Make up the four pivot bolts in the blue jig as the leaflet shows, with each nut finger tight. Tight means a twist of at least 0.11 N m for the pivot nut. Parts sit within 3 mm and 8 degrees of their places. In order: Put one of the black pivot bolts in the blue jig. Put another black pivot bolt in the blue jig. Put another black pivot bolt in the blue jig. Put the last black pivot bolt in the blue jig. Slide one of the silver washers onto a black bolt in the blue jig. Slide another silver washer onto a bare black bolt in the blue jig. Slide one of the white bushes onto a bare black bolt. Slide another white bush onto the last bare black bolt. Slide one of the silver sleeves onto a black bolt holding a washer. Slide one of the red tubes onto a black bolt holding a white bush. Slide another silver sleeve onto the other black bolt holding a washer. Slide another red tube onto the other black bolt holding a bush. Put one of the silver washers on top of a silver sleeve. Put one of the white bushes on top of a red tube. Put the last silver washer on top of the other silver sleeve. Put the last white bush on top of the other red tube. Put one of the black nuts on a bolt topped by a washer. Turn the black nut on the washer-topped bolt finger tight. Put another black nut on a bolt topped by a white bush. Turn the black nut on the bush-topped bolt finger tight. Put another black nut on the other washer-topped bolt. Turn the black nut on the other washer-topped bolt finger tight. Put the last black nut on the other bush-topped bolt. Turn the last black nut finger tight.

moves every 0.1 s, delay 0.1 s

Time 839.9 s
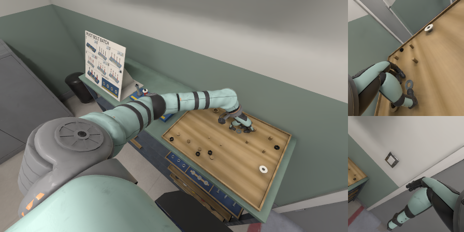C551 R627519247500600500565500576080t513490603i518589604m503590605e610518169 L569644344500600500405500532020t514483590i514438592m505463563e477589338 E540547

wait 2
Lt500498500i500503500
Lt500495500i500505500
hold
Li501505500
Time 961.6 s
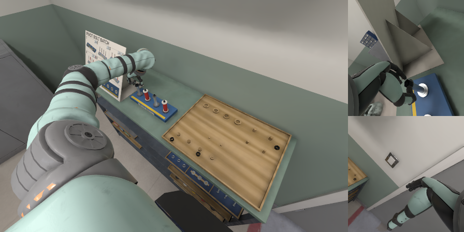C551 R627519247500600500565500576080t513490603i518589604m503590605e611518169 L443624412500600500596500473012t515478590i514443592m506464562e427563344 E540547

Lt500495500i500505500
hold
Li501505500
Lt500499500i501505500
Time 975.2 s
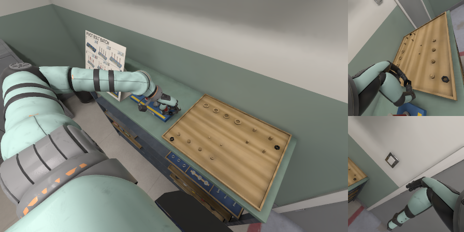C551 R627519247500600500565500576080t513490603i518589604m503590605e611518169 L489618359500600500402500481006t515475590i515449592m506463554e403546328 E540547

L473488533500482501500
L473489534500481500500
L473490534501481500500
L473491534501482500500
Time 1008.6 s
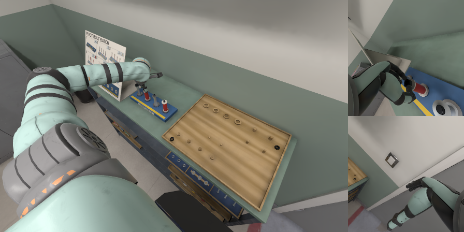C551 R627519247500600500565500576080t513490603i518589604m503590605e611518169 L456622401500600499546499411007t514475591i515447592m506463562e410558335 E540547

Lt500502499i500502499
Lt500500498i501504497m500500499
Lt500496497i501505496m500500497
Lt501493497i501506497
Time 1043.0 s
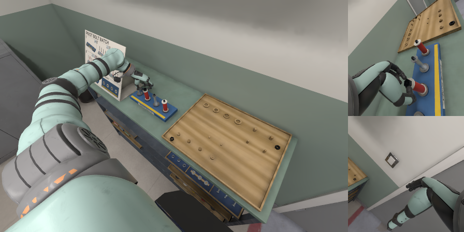C551 R627518247500600500565500576080t513490603i518589604m503590605e611518169 L456623401499600499404498473012t514479590i514443592m506464561e406561330 E540547

L499498499501449500500
L501498498501457499500
L501498498501463499500
L500498498500464500500
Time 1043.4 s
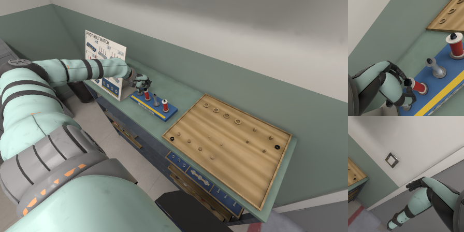C551 R627518247500600500565500576080t513490603i518589604m503590605e611518170 L456623402499600499445498417012t514479590i514443592m506464562e405546330 E540547

L499498499500459499500
L499498499501454499500e505514507
L498497499501450500500
L499498499501449501500
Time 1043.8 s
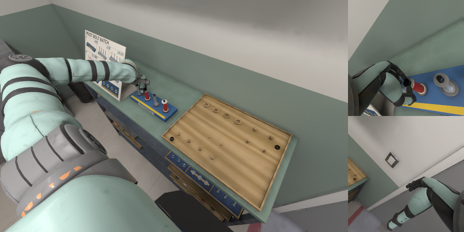C551 R627518247500600500565500576080t513490603i518589604m503590605e611518169 L456623401501600498507498400012t514479590i514443592m506464562e407550332 E540547

L501498499501467502500
L501498499500488501500
hold
hold
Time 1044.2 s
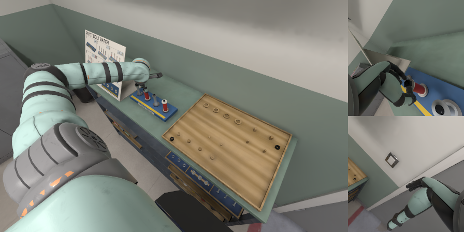C551 R627518247500600500565500576080t513490603i518589604m503590605e611518169 L456623401501600499546499411012t514479590i514443592m506464562e410555335 E540547

hold
hold
Lt501495501i501505500
hold
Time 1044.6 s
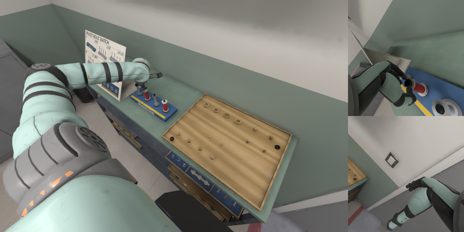C551 R627518247500600500565500576080t513490603i518589604m503590605e611518169 L456623401501600499546499411012t514479590i514443592m506464562e411556335 E540547

Li501505499
Li501506500
Lt499501499i500502499
Lt500498498i501504498m500500499
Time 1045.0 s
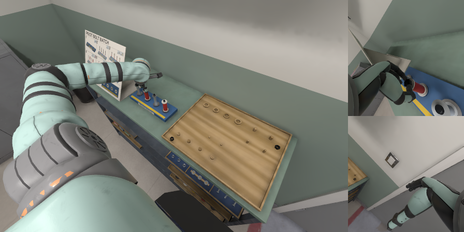C551 R627518247500600500565500576080t513490603i518589604m503590605e611518169 L456623401501600499546499411006t515475591i515449592m506464562e411556335 E540547

Lt500495496i501505496m500500497
hold
L500498500500510500500t501493497i501507497m500500497
L500498500500532500500m500500497
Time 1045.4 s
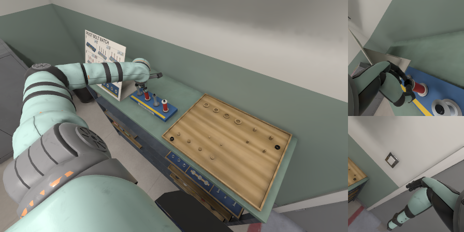C551 R627518247500600500565500576080t513490603i518589604m503590605e611518169 L456623401501600499544499410006t515475590i515449591m506464559e410555334 E540547

L500498499500548500500
L500499498500551500500m500500497
L500499499500549499500
L500499500500542499500
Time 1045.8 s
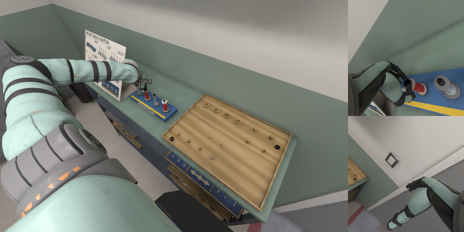C551 R627518247500600500565500576080t513490603i518589604m503590605e611518170 L456623401499600498476498403005t515475590i515449591m506464556e405545331 E540547

L500498501501536499500m500500498
L501498501501535499500
L500498500500541500500e498537499
L500498498500549500500m500499499
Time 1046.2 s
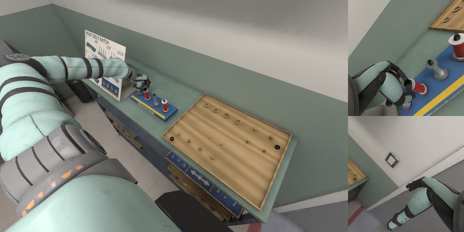C551 R627518247500600500565500576080t513490603i518589604m503590605e611518169 L456623402498600500427498432005t515475590i515449592m506464554e404552330 E540547

L500498498500553499500
L501499498500552499500
L502499498500534499500
hold
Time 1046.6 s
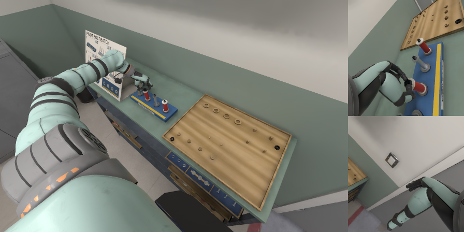C551 R627519247500600500565500576080t513490603i518589604m503590605e611518169 L457623401501600501400501500006t516475590i515450592m506463553e415568336 E540547

L500498498500502501500
hold
Lt500495498i501506497
Lt500498499i500503499
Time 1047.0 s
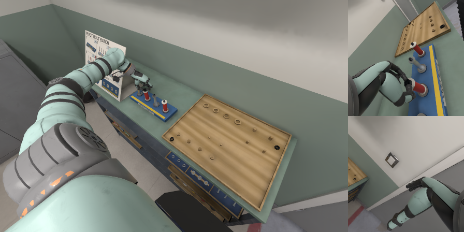C551 R627519247500600500565500576080t513490603i518589604m503590605e611518169 L457623401500600501400500505006t516475590i515449592m506463553e415568336 E540547

Lt500501500i500499500
hold
Lt500502500i500498500
Lt500503500i500498500
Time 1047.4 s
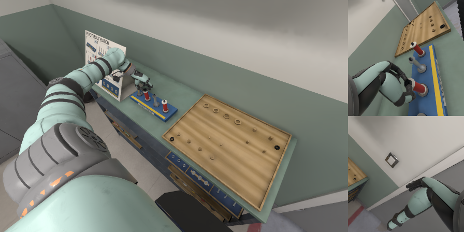C551 R627519247500600500565500576080t513490603i518589604m503590605e611518169 L457623401500600501400500505008t515476590i515448592m506463553e415568336 E540547

Lt500504501i500497500
Lt500503500
Lt499500500i499497500m500500502
Lm500500505
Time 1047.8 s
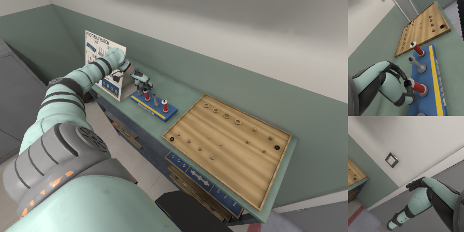C551 R627519247500600500565500576080t513490603i518589604m503590605e611518169 L457623401500600501400500505013t515479591i515445592m506463553e415568336 E540547

L500498499500499500500
L500498499500481500500m500500505
L499498500500459501500m500500504e470478481
L498498499500449500500m500501504
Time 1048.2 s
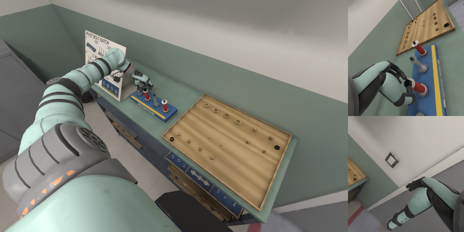C551 R627519247500600500565500576080t513490603i518589604m503590605e611518169 L457623401499600500401499483012t515478590i514443592m506463559e408563332 E540547

L499498498501448500500
L500499498501454500500e498451499
L501498498501461499500
L500498498500464499500
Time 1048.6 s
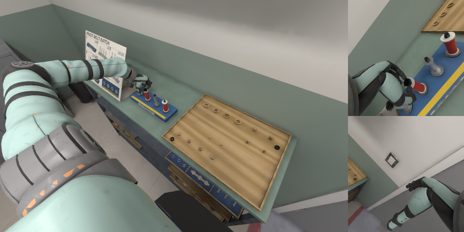C551 R627518247500600500565500576080t513490603i518589604m503590605e612518170 L456623402498600499438498421012t514478590i514443592m506464562e406545331 E540547

L500498498500462499500
L498498499501457499500
L498497499501452500500
L499497499501448500500
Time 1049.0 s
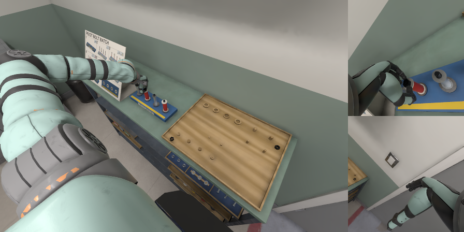C551 R627518247500600500565500576080t513490603i518589604m503590605e611518169 L456623401500600498496498400012t514478590i514443592m506464562e407548332 E540547

L500498500501455501500
L501498499500476501500
L501499498500493501500
L499499498
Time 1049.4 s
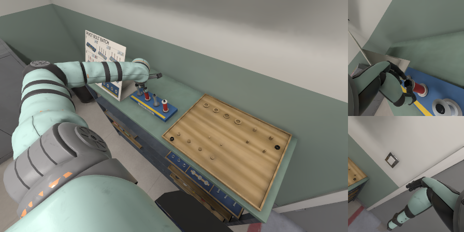C551 R627519247500600500565500576080t513490603i518589604m503590605e611518169 L456623401501600499545499411012t514478590i514443592m506464562e411554335 E540547

hold
hold
Lt500498500i500502500
Lt500495500i501505500
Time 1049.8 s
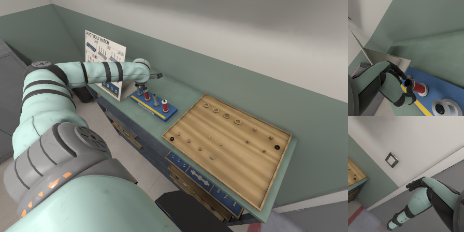C551 R627518247500600500565500576080t513490603i518589604m503590605e611518169 L456623401500600500546500411012t514478590i514443592m506464562e411555336 E540547

Li501505500
Li501506500
Lt500503500i500502500
Lt500500499i500503498
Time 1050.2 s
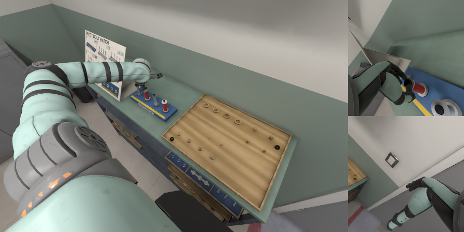C551 R627518247500600500565500576080t513490603i518589604m503590605e611518169 L456623401500600499546499411006t514475591i515448593m506464562e411554335 E540547

Lt501496498i501504497m500500498
Lt501493497i501506496m500500497
L500498499500501500500i501505497
L500498500500518500500t500493497i501506497m500500497
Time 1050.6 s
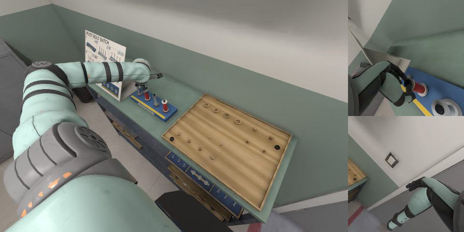C551 R627518247500600500565500576080t513490603i518589604m503590605e611518169 L456623401500600499545499411006t515475590i515449591m506464560e411554335 E540547

L500498500500541500500m500500497
L500498499500550500500
L500499498500550499500m500500497
L500499499500545499500
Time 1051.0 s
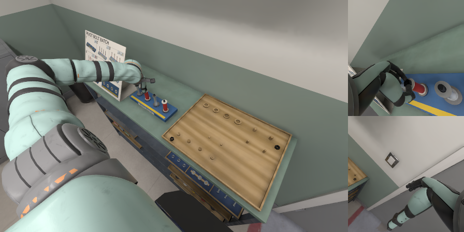C551 R627518247500600500565500576080t513490603i518589604m503590605e611518169 L456623401499600498488498401005t515475590i515449591m506464557e406545331 E540547

L500498500500539499500
L500498501500535499500m500500498
L500498501501537500500e495528498
L500498500501545500500
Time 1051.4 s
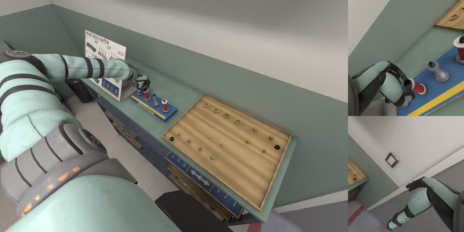C551 R627519247500600500565500576080t513490603i518589604m503590605e611518169 L457623402498600499434498425005t515474590i515449591m506464554e405549330 E540547

L499498498500552499500m500499499
L501498498500554499500
L502498498500546499500
L502498499500525500500
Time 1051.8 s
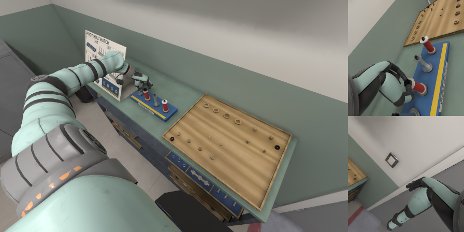C551 R627518247500600500565500576080t513490603i518589604m503590605e612518169 L457623401500600501400500491006t515474590i515449591m506463553e414567335 E540547

hold
L500498497500501501500
hold
L499498499t501496498i501505498
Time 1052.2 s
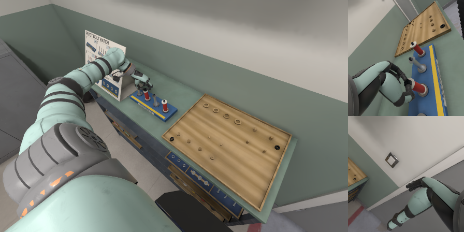C551 R627518247500600500565500576080t513490603i518589604m503590605e611518169 L457623401500600501400500505006t515474590i515449591m506463553e415567336 E540547

Lt500499500i500501500
Lt500501500i500499500
Lt500502500i500498500
Lt500503500i500498499
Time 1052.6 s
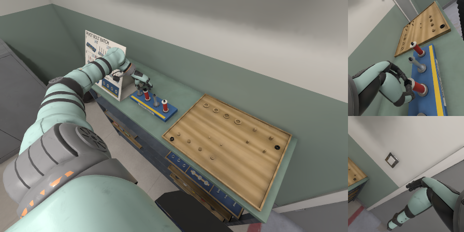C551 R627519247500600500565500576080t513490603i518589604m503590605e611518169 L457623401500600500400500505007t515475590i515448592m506463553e415567336 E540547

Lt500503501i500497500
Lt499503500
Lt499501500i499497500m500501504
L500498499500494500500m500501506
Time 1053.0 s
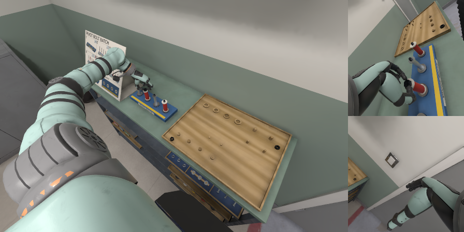C551 R627518247500600500565500576080t513490603i518589604m503590605e611518169 L457623401500600500400500505012t514479590i515445592m506463553e415567336 E540547

L499499499500475500500m500500507
L499499499500458500500m500500505
L499497499500452500500m500500504
L499497499501453500500
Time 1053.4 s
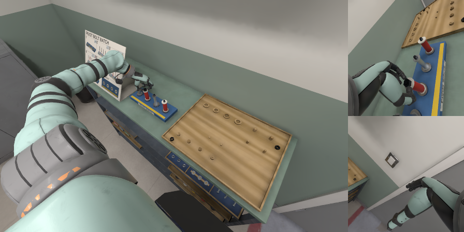C551 R627518247500600500565500576080t513490603i518589604m503590605e611518169 L456624401498600499408498461012t514478590i514443591m506464561e405558330 E540547

L500498498501458500500
L501499498501463499500
L500499498500465499500
L499498498500463499500
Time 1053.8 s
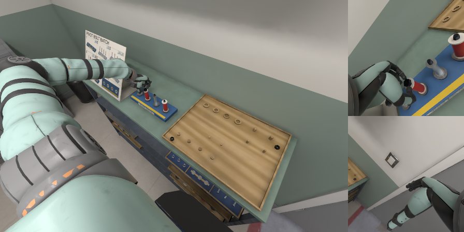C551 R627519247500600500565500576080t513490603i518589604m503590605e611518170 L456624401499600499448498414012t514478590i514443591m506464562e405545330 E540547

L499497500501460500500
L499498500501457500500
L499498500501453500500
L499498499501450501500
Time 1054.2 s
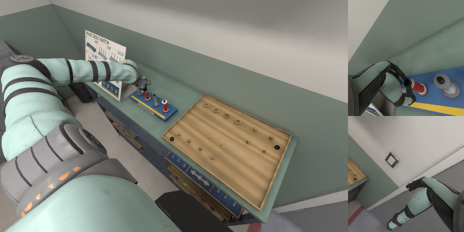C551 R627518247500600500565500576080t513490603i518589604m503590605e611518169 L456624401501600499509499400012t514478590i514443591m506464562e408552333 E540547

L500498498500453501500
L500498499500470501500
hold
hold
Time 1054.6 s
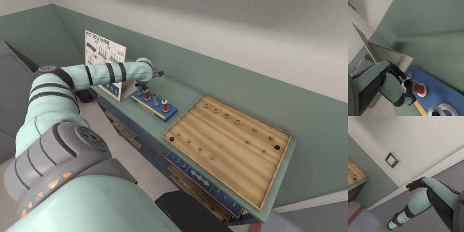C551 R627519247500600500565500576080t513490603i518589604m503590605e611518169 L456623401501600500560499420012t514478590i514443591m506464562e413559336 E540547

hold
hold
hold
Lt501495500i501505500
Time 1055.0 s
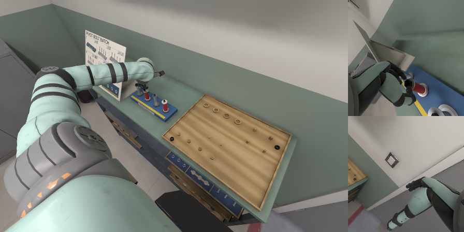C551 R627518247500600500565500576080t513490603i518589604m503590605e611518169 L456623401500600500560499420012t514478590i514443591m506464562e414559337 E540547

hold
hold
Li500505500
Lt500500499i500502499
